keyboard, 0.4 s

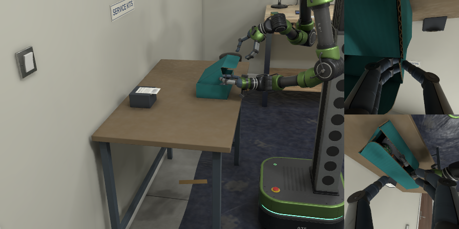R 353 583 1970, -57 82 -9, 60 34 -73, 58, tips 0 -38 145, 12 37 147, -12 37 147. L 229 682 1859, -88 -6 47, -46 -14 -87, 0, tips 0 8 144, 12 -8 146, -12 -6 146. Base. Camera 1596, -2 43 90, 100 4 0

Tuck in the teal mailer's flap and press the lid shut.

R> a38 r5 w2 i2 q6 l14 L> thumb 0 1 0 index 0 1 -1
